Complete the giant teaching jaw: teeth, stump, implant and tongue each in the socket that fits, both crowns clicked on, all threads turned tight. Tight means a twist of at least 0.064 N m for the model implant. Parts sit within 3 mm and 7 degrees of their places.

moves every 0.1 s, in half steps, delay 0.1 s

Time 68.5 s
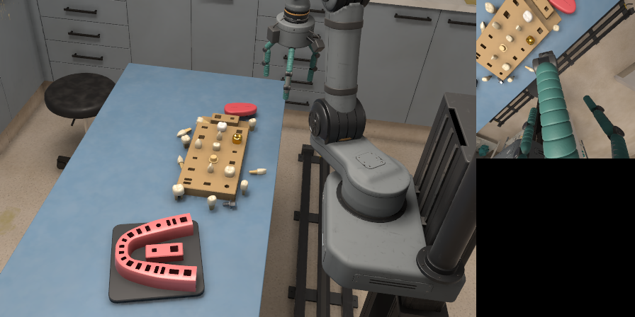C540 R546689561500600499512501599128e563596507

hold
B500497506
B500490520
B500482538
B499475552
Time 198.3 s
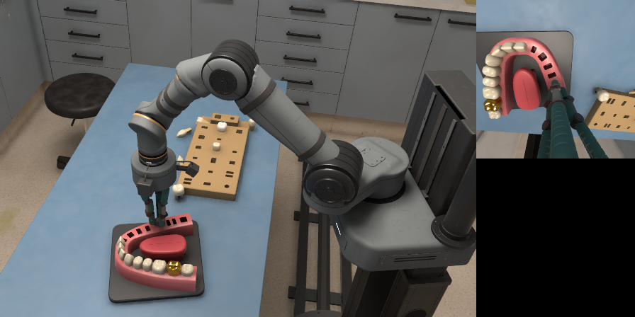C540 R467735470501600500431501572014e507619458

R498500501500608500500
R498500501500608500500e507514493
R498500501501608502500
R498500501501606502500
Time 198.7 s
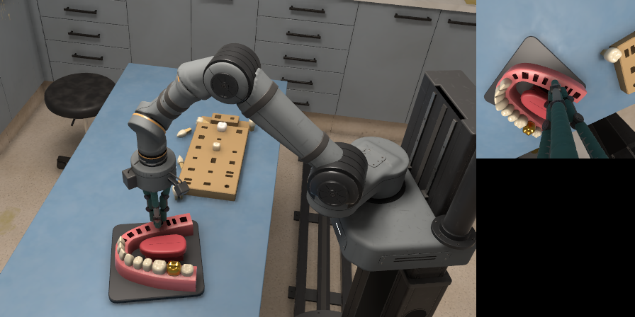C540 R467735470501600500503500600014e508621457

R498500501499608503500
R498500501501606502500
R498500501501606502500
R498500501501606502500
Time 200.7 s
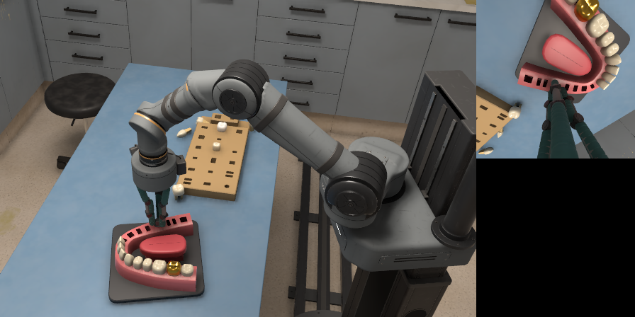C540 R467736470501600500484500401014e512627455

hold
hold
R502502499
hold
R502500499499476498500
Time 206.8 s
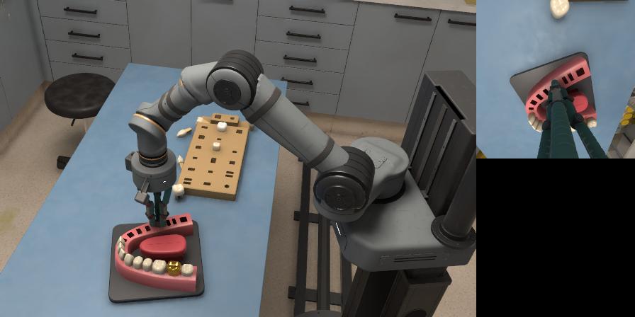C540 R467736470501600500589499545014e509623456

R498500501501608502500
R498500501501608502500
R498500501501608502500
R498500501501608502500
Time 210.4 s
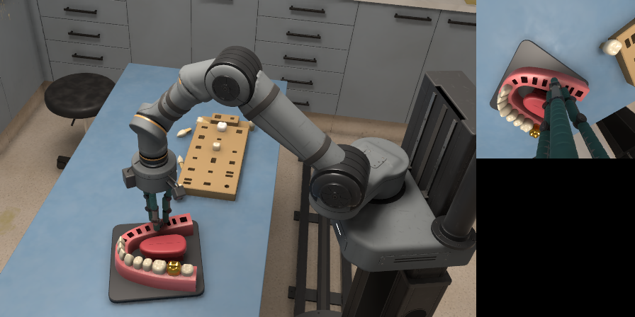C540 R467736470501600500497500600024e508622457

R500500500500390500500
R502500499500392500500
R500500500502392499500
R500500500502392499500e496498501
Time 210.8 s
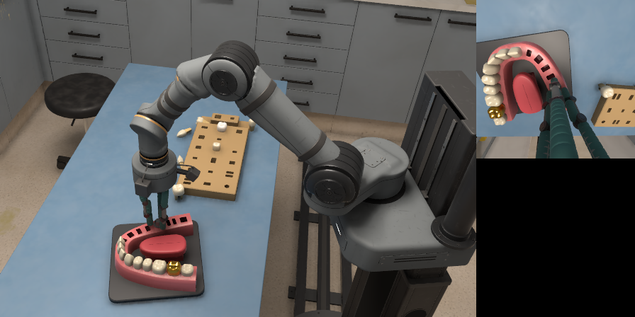C540 R467736470500600500425500567024e507620458

R500500500499392498500
R500500500499392498500
R498500501500392500500
R500500500500416500500
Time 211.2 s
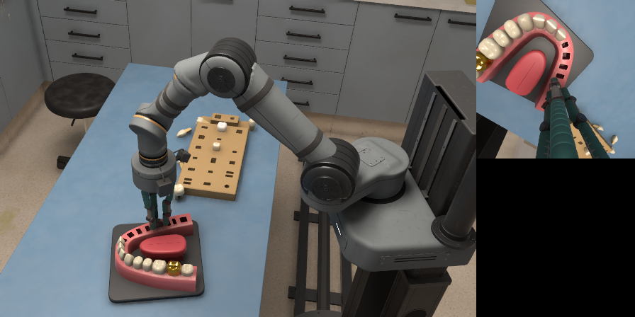C540 R466736470501600500400501492024e505619459

R500500500500460500500
hold
hold
R500500500500500500476
hold
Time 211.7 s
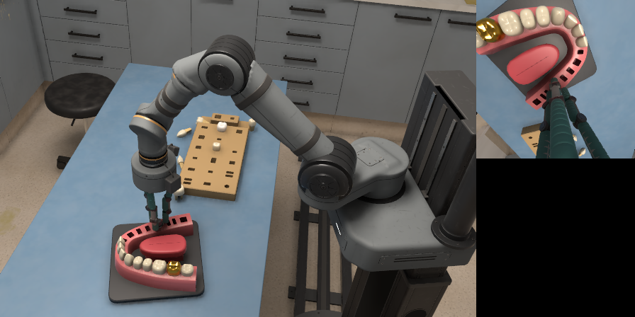C540 R466736470500600500406500465024e505618460

hold
hold
hold
hold
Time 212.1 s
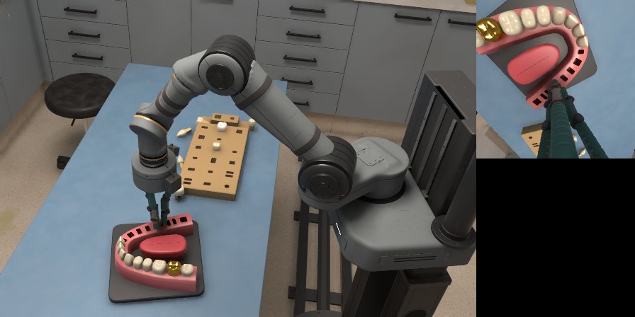C540 R467736470500600500406500465015e505618460

hold
hold
hold
hold
R498500501500544500500
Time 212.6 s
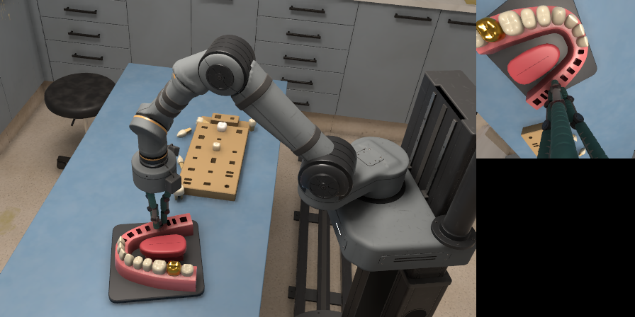C540 R467736470500600500406500465014e505618460

R498500501500588500500
R500500500500606500500
R500500500500606500500e511510491
R498500501500606500500
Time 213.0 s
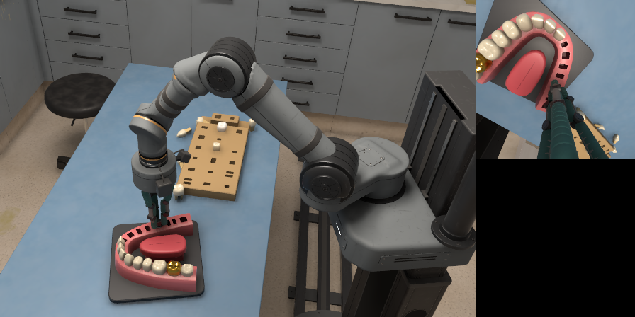C540 R467736470501600500401501514014e505619459

R498500501501604502500
R498500501501604502500
R498500501501604502500
R498500501499606503500
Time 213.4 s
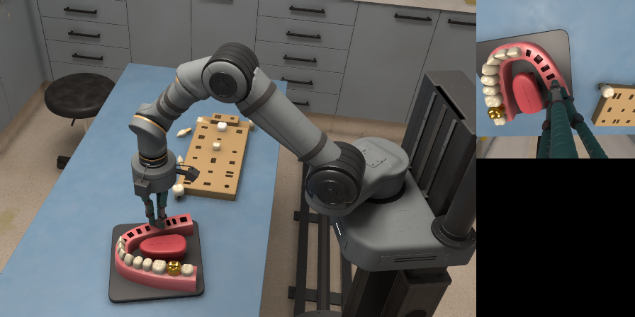C540 R467736470501600500440500580014e507621458

R498500501499606503500
R498500501501604502500
R498500501500604500500
R498500501501606502500
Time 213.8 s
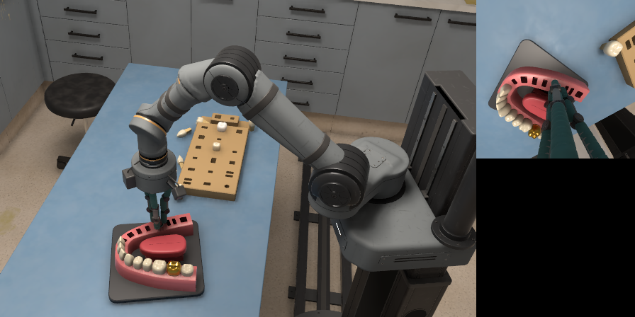C540 R467736470501600500514500599014e508622457

R498500501501606502500
R498500501501604502500e512508492
R498500501501604502500
R498500501501604502500
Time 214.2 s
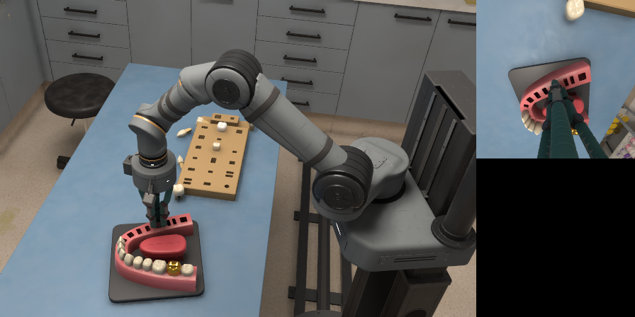C540 R467737470501600500580499560014e509624456

R498500501501604502500
R498500501501606502500
R498500501501606502500
R498500501501604502500
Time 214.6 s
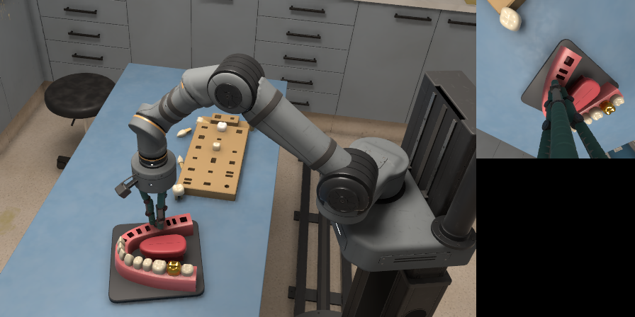C540 R467737470501600500599499487014e510625456

R498500501501604502500
R498498501501604502500e508510494
R498498501501598502500
R498498501501564502500
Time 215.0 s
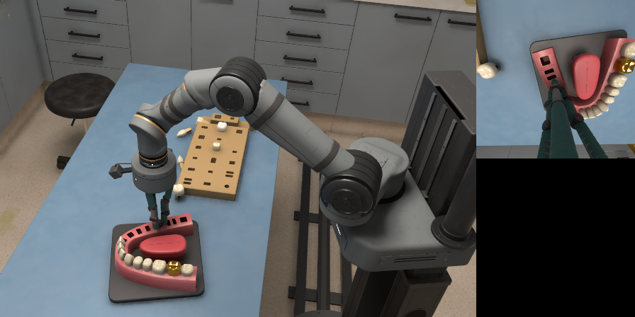C540 R467737470501600500562499421014e511627455

hold
hold
hold
R498500501500504500510
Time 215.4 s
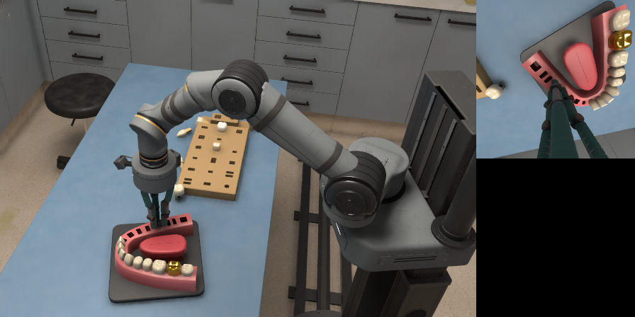C540 R467737470500600500538500408015e511627455

R498500501500504500508
hold
hold
R502494499
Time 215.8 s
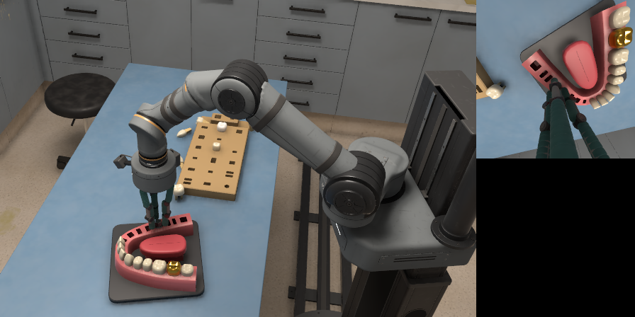C540 R466737470500600500537500407023e511627455

R502480499
R503470515497500499540
R505464544489504498540
R510470580482506495540
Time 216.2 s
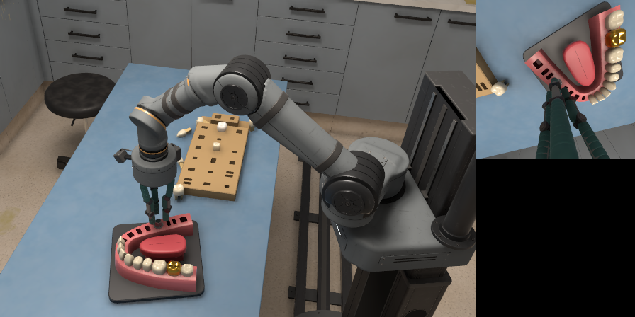C540 R467732472501600499537499407026e512625455

R512480608481506493540
R513492621482506495540
R514498625482506495540
R515504624482506495536
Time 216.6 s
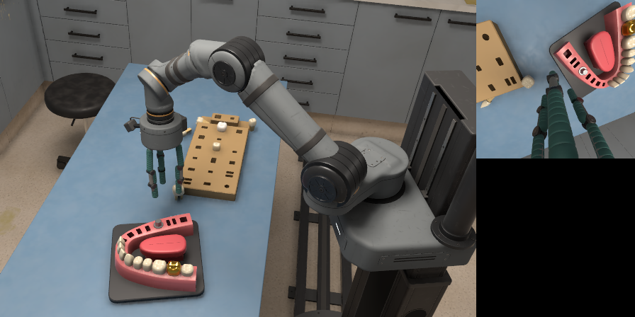C540 R469728495504599485532485406059e510625474

R515508627482506495500
R515514624483508497500
R516518626483508497500
R517524616483506497500
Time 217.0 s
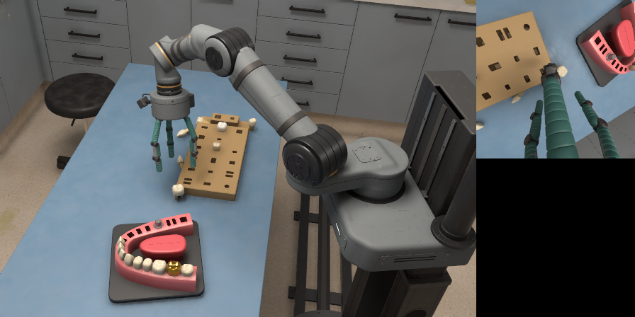C540 R472730522507596472526472408091e506633501

R517530604485506496500
R514534575485506496500
R512538547488506496500
R507532522493504500500
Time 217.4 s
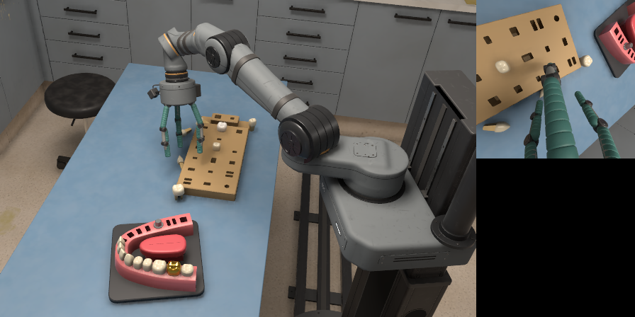C540 R475736541510591461521459411091e505647526

R502516506498502501500
R498504501
hold
hold
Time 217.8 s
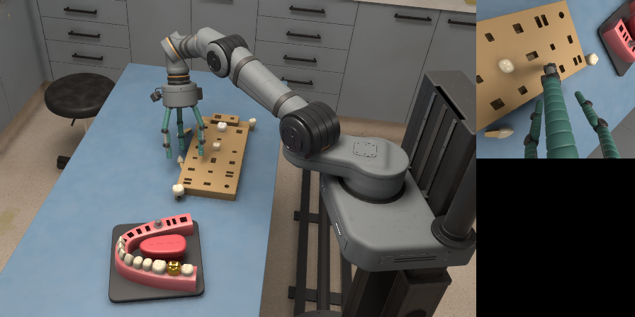C540 R476740542510591459520457412091e505652532

hold
R502516492
R504532485
R504530488
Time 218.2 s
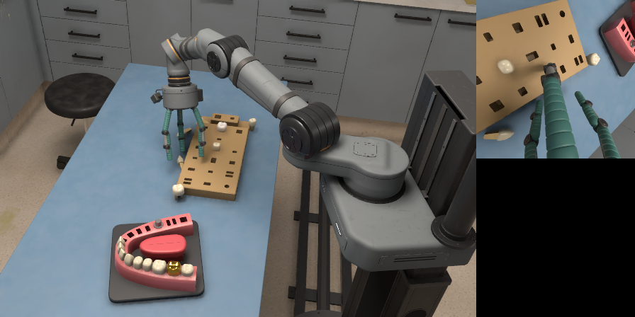C540 R476742542510591459520458412091e505652531

R500516493
R494506492
R490502485
R485500481
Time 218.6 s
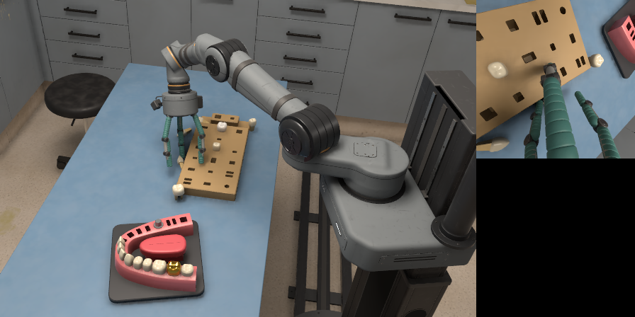C540 R476745539510591459520458412091e505654530

R485500481
R485500481
R487500480
R485500481
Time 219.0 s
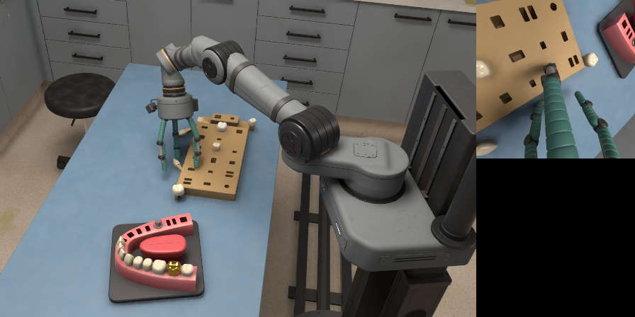C540 R473745535510591459520458412091e503654527

R486500483e493508483
R485500481e490508485
R488498482
R492492491
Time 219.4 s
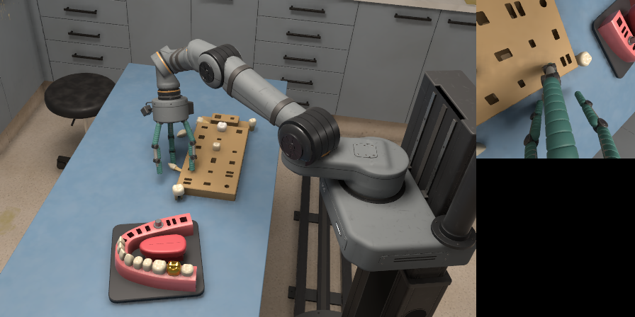C540 R470745531510591459520458412091e501655523

R500482500
R502464503
R504450502
R502464499
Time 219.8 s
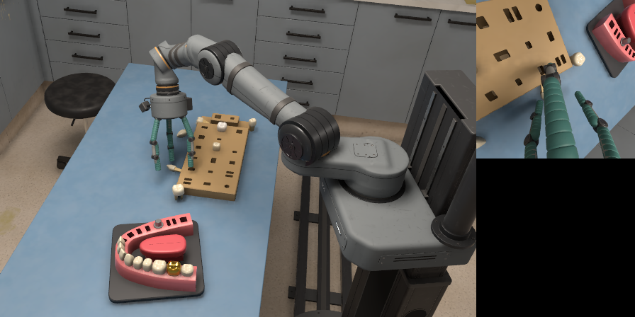C540 R469740531509591459520458412091e501652522

R500486500
R500500500497500499500
hold
R500500500
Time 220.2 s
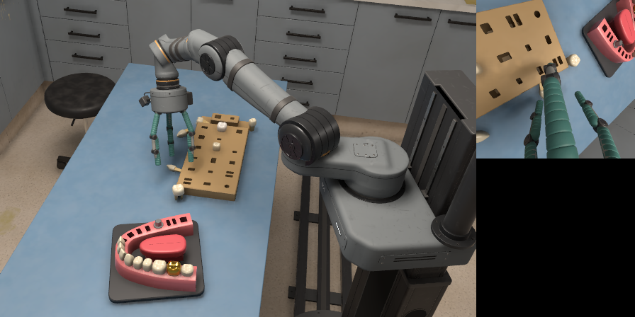C540 R470737531510590458520457412091e502649522

R499498498500498500460
R497498502505490504460
R494498506510478508460
R493498507512466511460
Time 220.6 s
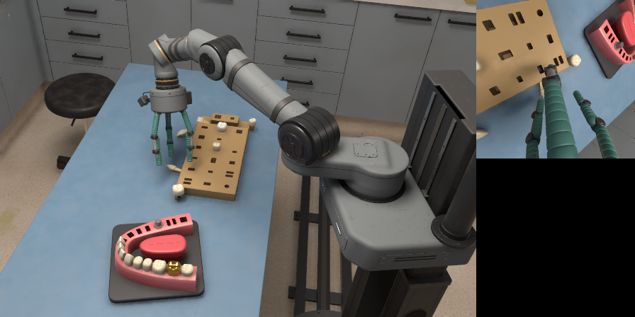C540 R469736531510591461526460412080e501648522

R491502511515458512460
R487506516517452511467
R483508518518446509500
R482512517517444508500
